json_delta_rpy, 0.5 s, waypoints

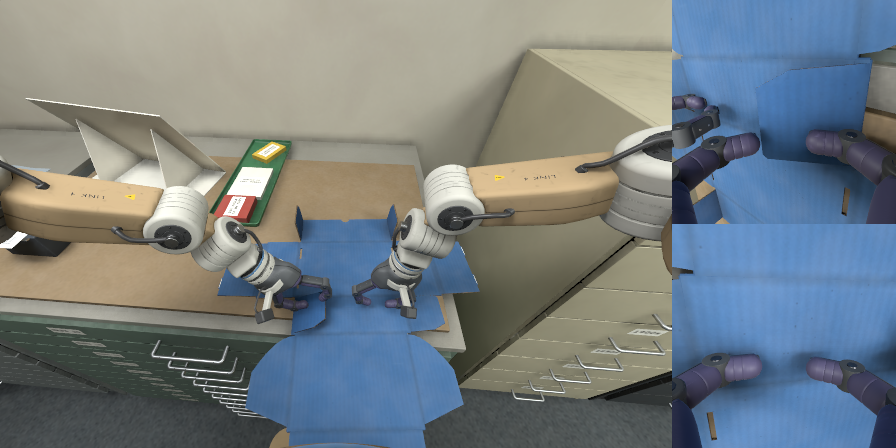R 370 -88 19, 0 22 -97, -1 97 22, 31, tips 0 -24 130, 0 23 130. L 364 42 41, 0 -58 -82, -1 82 -58, 32, tips 0 24 131, 0 -25 131. Base. Head 0 46. Camera 96 0 553, 70 0 -72, 0 -100 0

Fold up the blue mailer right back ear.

{"right": {"position": {"x": -0.9, "y": 2.4, "z": -5.8}, "rotation": {"roll": 1.2, "pitch": 0.2, "yaw": 0.1}, "grip": 0.25, "thumb": {"thumb_x": 0.0, "thumb_y": -0.9, "thumb_z": 2.0}, "index": {"index_x": 0.0, "index_y": 0.2, "index_z": 0.1}}, "left": {"position": {"x": 4.5, "y": 0.3, "z": 5.2}, "rotation": {"roll": 0.9, "pitch": 0.1, "yaw": 0.5}, "thumb": {"thumb_x": 0.0, "thumb_y": 1.9, "thumb_z": 0.9}, "index": {"index_x": 0.0, "index_y": 1.2, "index_z": -0.1}}, "base": {"forward": 0.1, "left": 0.1, "turn_left": 0.0}, "head": {"pan": -0.2, "tilt": -0.1}}
